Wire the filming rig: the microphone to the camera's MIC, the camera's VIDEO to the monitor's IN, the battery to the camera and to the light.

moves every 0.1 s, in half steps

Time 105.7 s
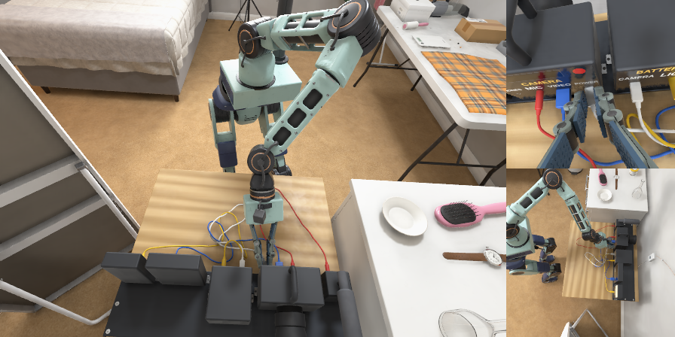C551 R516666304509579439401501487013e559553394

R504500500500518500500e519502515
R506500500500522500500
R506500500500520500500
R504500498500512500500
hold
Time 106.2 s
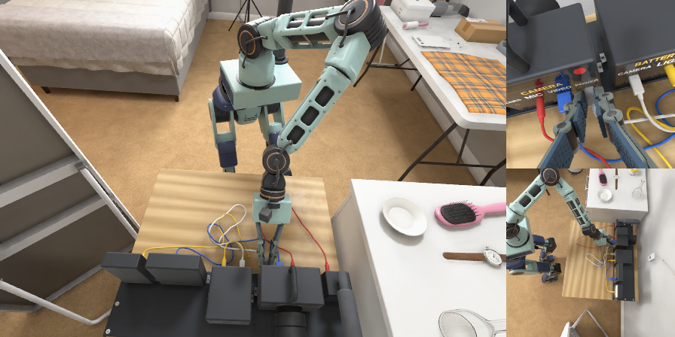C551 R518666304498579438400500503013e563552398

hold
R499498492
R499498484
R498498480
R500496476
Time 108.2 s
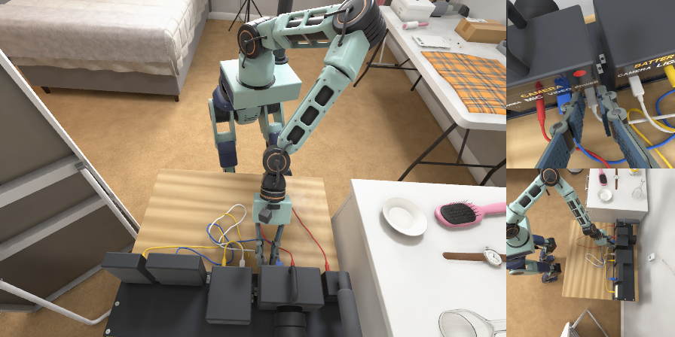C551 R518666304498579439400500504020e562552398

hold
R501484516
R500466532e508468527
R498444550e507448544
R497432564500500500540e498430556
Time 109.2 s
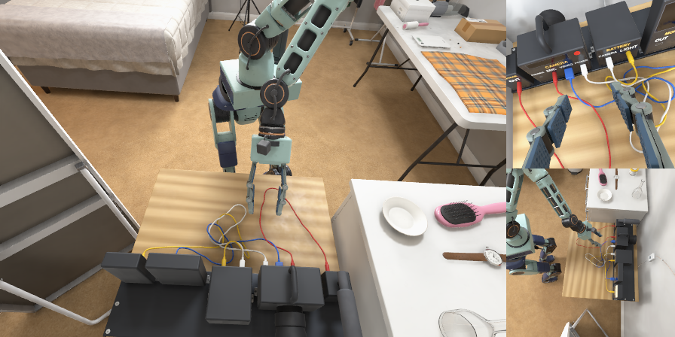C551 R515636332498578438400500504060e557522424

R490446555e441434571
R493462537e450452552
R494478523e464470533
R497490510e481486515
Re492496505
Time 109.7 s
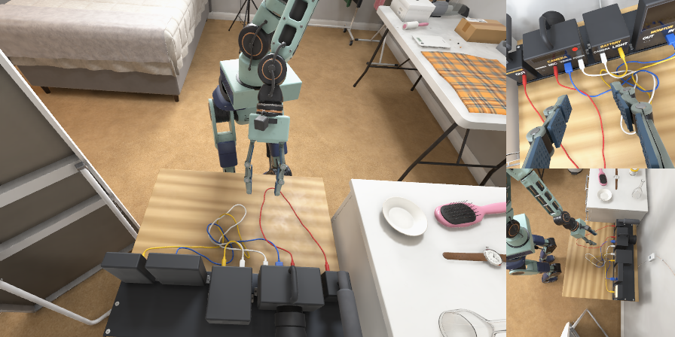C551 R514628339498579438400500504060e546511436

R500500500
hold
hold
hold
hold
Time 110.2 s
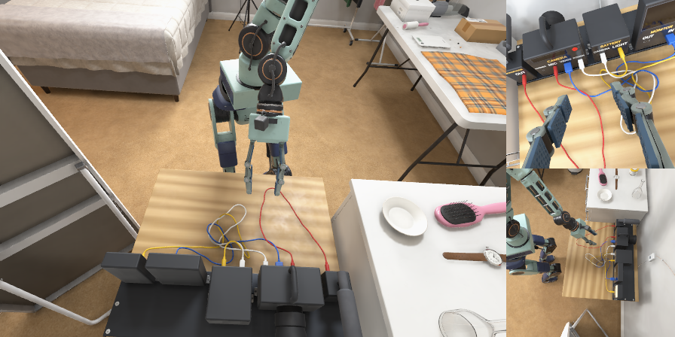C551 R514628339498579438400500504060e546510436

hold
hold
hold
hold
hold
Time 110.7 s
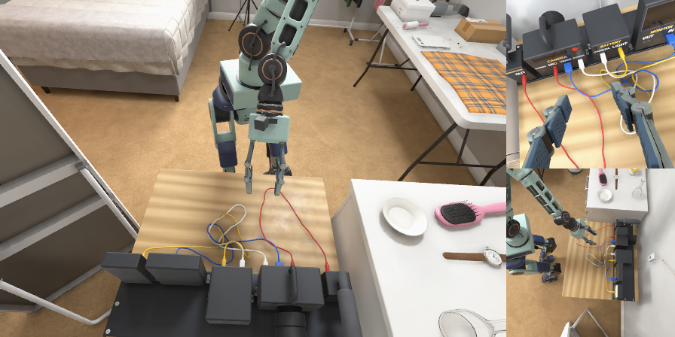C551 R514628339498579438400500504060e546510436

done
